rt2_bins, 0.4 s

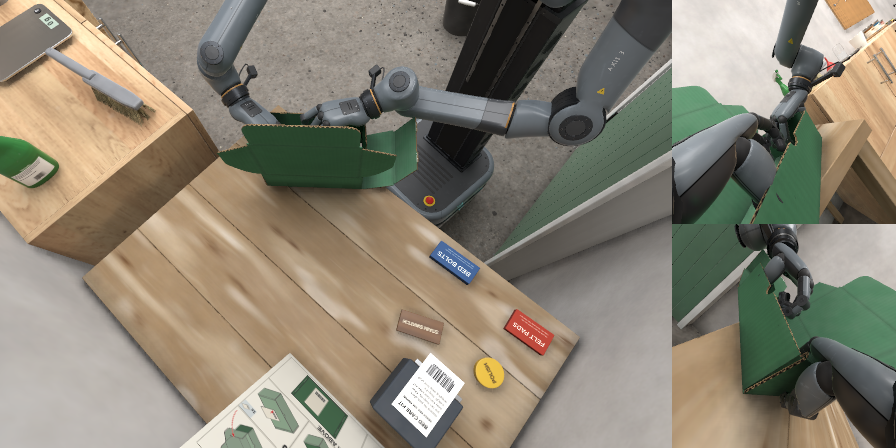R 621 -141 15, 22 36 -91, -23 92 31, 4, tips 8 39 121, 24 54 120, 6 66 123, -16 82 121. L 516 -89 47, 48 -23 -85, -79 31 -53, 21, tips 19 -19 108, 26 -68 109, 6 -44 75, -13 -41 67. Base. Camera 782 320 754, -20 -27 -94, -76 64 -2

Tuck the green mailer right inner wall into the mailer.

0 128 128 128 128 128 128 255 128 128 128 128 128 128 128 128 128 128 128 128 133 134 136 128 128 128 198 128 127 128 128 128 128 128 128 128 128 128 128 128 128 128
